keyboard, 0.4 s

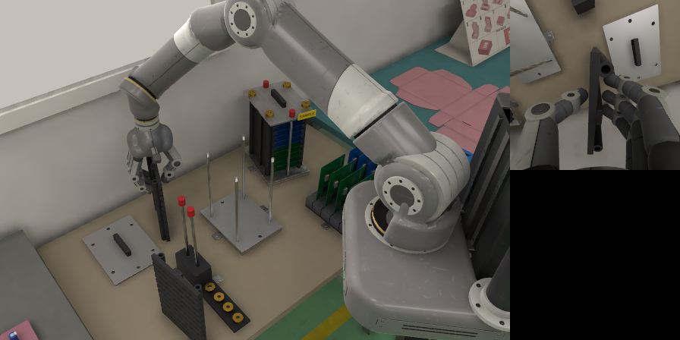R -252 886 976, 0 100 0, -96 0 -30, 23, tips 0 -24 176, 30 22 178, 0 22 178, -30 22 178. Base. Camera 1826, 1 66 75, 100 -1 0

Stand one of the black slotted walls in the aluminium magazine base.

> x13 thumb 0 5 0 index 0 -5 0 middle 0 -5 0 ring 0 -5 0
